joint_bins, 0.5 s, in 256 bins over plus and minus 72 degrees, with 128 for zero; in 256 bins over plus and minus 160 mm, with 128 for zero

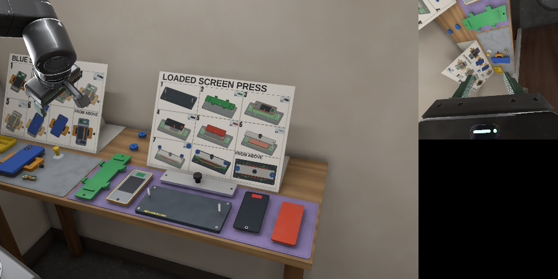R joints 8 2 103 44 69 63, 400 48 310, 27 62 -74, -95 4 -31, 70. Torso joints 453. Base. Camera -33 -709 677, 69 50 -52, 57 -82 -3

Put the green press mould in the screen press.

119 127 126 111 123 109 162 128 128 128 128
